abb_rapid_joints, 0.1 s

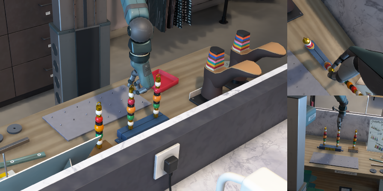R joints 13 85 40 55 -31, 659 -139 198, -58 -19 -80, 75 25 -61, 6, tips 15 31 124, 16 59 125, 7 45 63. Torso joints 936. Base. Camera 1838 -828 1048, -72 44 -54, 50 86 4
MoveAbsJ [12.7,84.8,40.2,55.3,-31.0], vmax, fine, tool0;
g_MoveTo 5.6;
Set_thumb [14.9,31.2,124.4];
Set_index [16.5,58.6,124.8];
Set_middle [6.7,45.0,62.8];
Set_torso [936.4];
Set_base [0.0,0.0,0.0];

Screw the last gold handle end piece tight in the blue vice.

MoveAbsJ [14.6,84.5,40.7,54.9,-2.9], vmax, fine, tool0;
g_MoveTo 0.0;
Set_thumb [17.0,44.7,120.4];
Set_index [17.4,50.3,122.1];
Set_middle [6.6,44.6,62.9];
Set_base [0.1,0.0,0.0];
